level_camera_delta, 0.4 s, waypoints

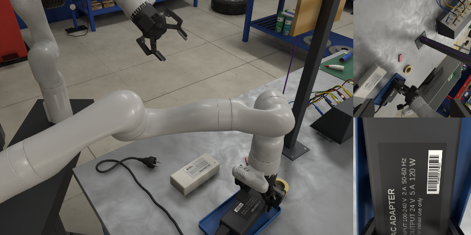R 216 701 533, 4 100 5, -74 0 67, 64. L -12 406 867, 68 66 -32, 72 -68 12, 85. Camera 730, 0 61 79, 100 0 0

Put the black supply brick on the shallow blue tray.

R499501500499499500519 L500500500500501501501
